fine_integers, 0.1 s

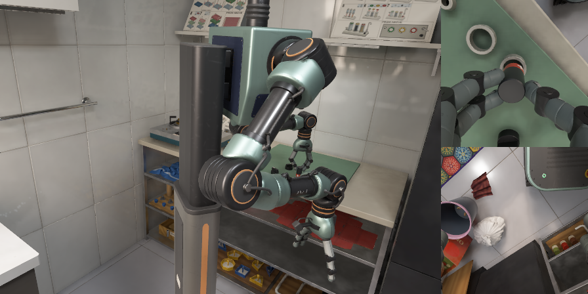R 153 -276 867, 0 0 -100, 0 100 0, 126, tips 0 -75 146, 12 74 147, -12 74 147. L 486 290 865, 1 1 -100, -97 24 0, 17, tips 0 17 145, 12 -18 147, -12 -17 146. Base. Camera -370 -840 1446, 34 87 -34, 94 -35 5
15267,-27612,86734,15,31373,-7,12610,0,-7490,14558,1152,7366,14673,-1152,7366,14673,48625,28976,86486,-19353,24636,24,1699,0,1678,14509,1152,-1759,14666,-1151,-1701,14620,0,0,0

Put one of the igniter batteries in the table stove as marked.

15251,-27615,86738,17,31370,-8,12610,0,-7487,14560,1152,7360,14675,-1151,7360,14675,48709,28969,90500,-19353,24643,26,242,0,738,14163,1152,-795,14371,-1151,-1037,14394,-3,4,-1
